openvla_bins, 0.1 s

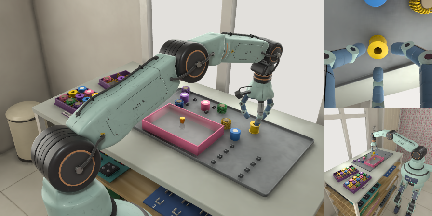R 331 34 1241, 1 85 52, 8 -52 85, 44, tips 0 -30 146, 26 15 147, -26 15 147. Base. Camera 737, -2 -86 -52

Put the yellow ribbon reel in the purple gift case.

128 132 131 128 128 128 79 128 128 128 128 128 128 128 128 128 128 128 128
